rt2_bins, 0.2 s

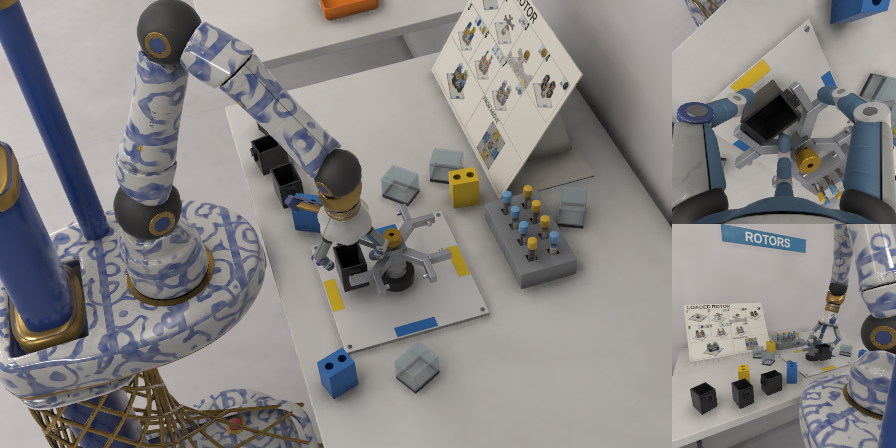R 373 -88 1006, 4 25 -97, 90 41 14, 77, tips 0 -45 146, 43 25 147, -38 22 147. Base. Camera 187 -1286 2358, 10 68 -73, 96 -26 -11

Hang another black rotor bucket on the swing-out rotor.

0 128 128 132 128 128 128 111 128 127 128 128 128 128 127 129 128 128 128 128
